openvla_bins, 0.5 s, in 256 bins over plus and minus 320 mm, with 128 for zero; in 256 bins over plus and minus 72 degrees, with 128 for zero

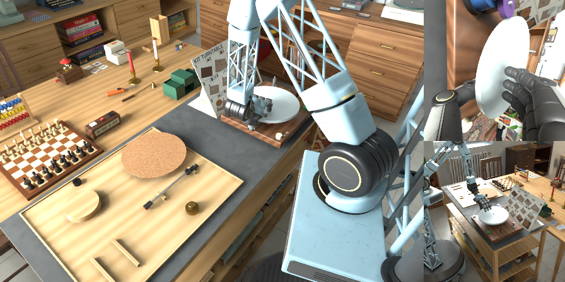R 211 -119 1301, 41 0 91, 30 -94 -14, 39, tips 0 -34 176, 30 29 178, 0 29 178, -30 29 178. Base. Camera 1709, -1 -74 -67

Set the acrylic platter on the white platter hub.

118 138 117 128 128 128 65 128 128 128 128 128 128 128 128 128 128 128 128 128 128 128
